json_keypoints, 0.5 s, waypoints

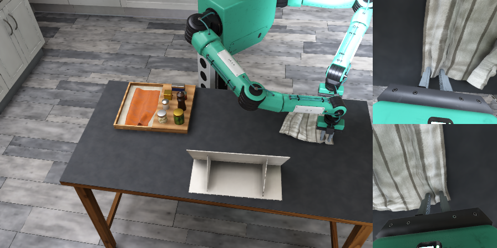R 659 51 13, 1 0 -100, 77 64 1, 23. L 511 224 13, 0 0 -100, -76 -65 0, 23. Base. Camera 1254 -1044 1363, -58 34 -74, 56 82 -6
{"right": {"points": [658.2, 51.4, 133.2, 643.0, 37.1, 13.1, 675.9, 64.7, 13.4]}, "left": {"points": [510.8, 224.0, 133.2, 494.5, 210.4, 13.2, 527.2, 238.1, 13.3]}, "base": [0.0, 0.0, 0.000]}

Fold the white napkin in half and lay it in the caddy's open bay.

{"right": {"points": [656.3, 49.1, 131.2, 647.7, 40.6, 11.2, 665.6, 55.6, 11.2]}, "left": {"points": [508.3, 221.6, 130.2, 498.6, 214.2, 10.2, 517.4, 230.4, 10.2]}, "base": [0.1, 0.1, 0.001]}
